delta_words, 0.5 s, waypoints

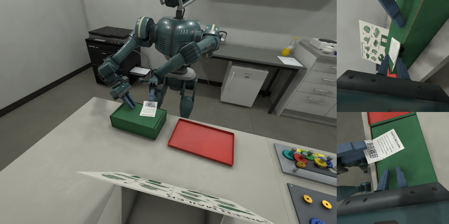R -163 497 653, 55 81 -20, -33 -1 -95, 20. L -65 491 692, -7 29 -95, 4 96 29, 22. Base. Camera 1387, 4 63 77, 100 -6 0

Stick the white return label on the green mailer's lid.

R down 5 tipaway 1 cw 1 open 1 L left 1 up 12 near 7 tipaway 0 close 22 B500500500
